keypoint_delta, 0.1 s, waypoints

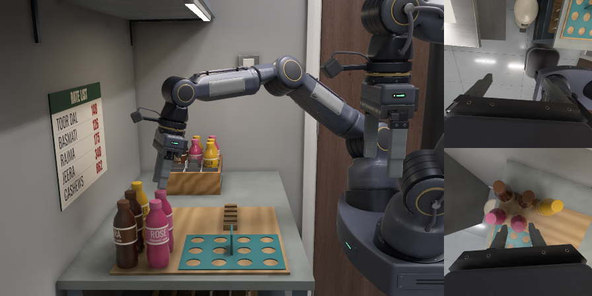R -158 311 1000, -24 97 -9, -35 0 94, 45. L 250 174 654, 0 100 0, 5 0 100, 110. Base. Camera 510, 0 23 97, 100 2 0

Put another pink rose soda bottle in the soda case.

R500500501 L500500501500500500500499500 B500500500
